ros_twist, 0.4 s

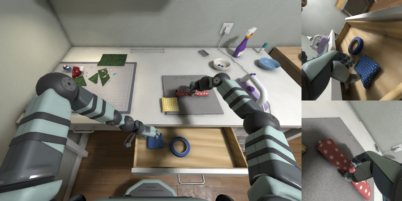R 669 -263 145, 0 -1 -100, 100 -1 0, 20, tips 13 21 105, 18 53 105, 3 54 105, -11 53 102. L 397 -1 79, 10 -7 -99, 2 100 -7, 34, tips 12 -16 105, 18 -62 105, 3 -63 105, -11 -63 102. Base. Head 0 52. Camera 130 -1 754, 61 0 -79, 0 -100 0

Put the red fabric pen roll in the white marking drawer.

right_twist: {linear: {x: 0.000, y: 0.000, z: 0.000}, angular: {x: 0.00, y: 0.00, z: 0.00}}
right_gripper: {position: 0.000}
right_thumb: {thumb_x: 0.000, thumb_y: 0.016, thumb_z: -0.001}
right_index: {index_x: 0.000, index_y: -0.016, index_z: 0.000}
right_middle: {middle_x: 0.000, middle_y: -0.017, middle_z: 0.000}
right_ring: {ring_x: 0.000, ring_y: -0.015, ring_z: 0.000}
left_twist: {linear: {x: 0.001, y: -0.004, z: 0.043}, angular: {x: 0.00, y: 0.00, z: 0.00}}
left_gripper: {position: 0.033}
left_thumb: {thumb_x: 0.000, thumb_y: 0.000, thumb_z: 0.000}
left_index: {index_x: 0.000, index_y: 0.000, index_z: 0.000}
left_middle: {middle_x: 0.000, middle_y: 0.000, middle_z: 0.000}
left_ring: {ring_x: 0.000, ring_y: 0.000, ring_z: 0.000}
cmd_vel: {linear: {x: 0.000, y: 0.000}, angular: {z: 0.000}}
head: {pan: 0.00, tilt: 0.00}
